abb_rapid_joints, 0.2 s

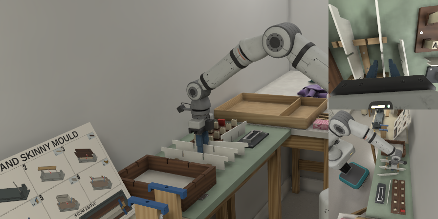R joints -14 49 77 0 55 -6, 689 155 43, -1 -1 -100, 35 -94 0, 30. Torso joints 506. Camera -549 1188 662, 79 -55 -27, -59 -80 -8
MoveAbsJ [-13.9,48.8,76.7,-0.4,54.9,-6.1], vmax, fine, tool0;
g_MoveTo 30.4;
Set_torso [505.5];

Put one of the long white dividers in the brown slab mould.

MoveAbsJ [-13.9,49.0,76.9,-0.4,54.4,-6.1], vmax, fine, tool0;
